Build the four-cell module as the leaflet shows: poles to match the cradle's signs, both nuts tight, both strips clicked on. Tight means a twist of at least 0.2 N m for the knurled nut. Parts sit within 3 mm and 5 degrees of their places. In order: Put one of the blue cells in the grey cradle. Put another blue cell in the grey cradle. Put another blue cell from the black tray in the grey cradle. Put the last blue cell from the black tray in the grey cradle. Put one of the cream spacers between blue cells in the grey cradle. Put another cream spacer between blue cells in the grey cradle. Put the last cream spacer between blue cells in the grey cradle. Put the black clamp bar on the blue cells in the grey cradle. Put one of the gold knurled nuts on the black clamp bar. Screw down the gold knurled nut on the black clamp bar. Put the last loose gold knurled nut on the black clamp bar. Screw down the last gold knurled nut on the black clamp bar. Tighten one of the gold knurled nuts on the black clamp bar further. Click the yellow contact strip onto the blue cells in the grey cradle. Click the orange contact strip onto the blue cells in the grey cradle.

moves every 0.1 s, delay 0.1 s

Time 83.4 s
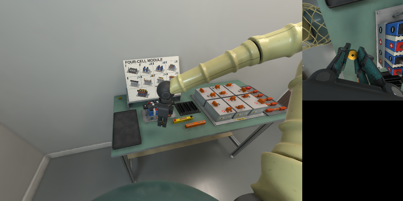C540 R520633356499600499521501598022e620512334

R512490526500463500500e517514497
R511491526501464500500e515514498
R511491526501464500500e512514499
R511491526501463499500e511513499
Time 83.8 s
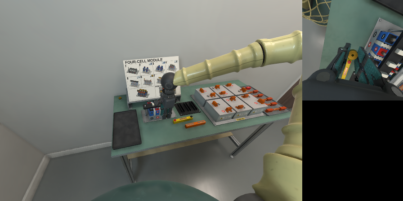C540 R526628368499600499466501594022e628519333

R510490526500463499500e509512500
R510490526500464500500e508511500
R511491526500464500500e509510500
R512491525501463500500e508510500
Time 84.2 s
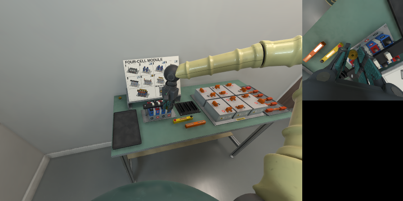C540 R531624380500600499421500562022e633524333

R511491525501463500500e506510500
R510490526500463500500e505510501
R511491526500464500500e504510502
R511494526501464500500e502509503
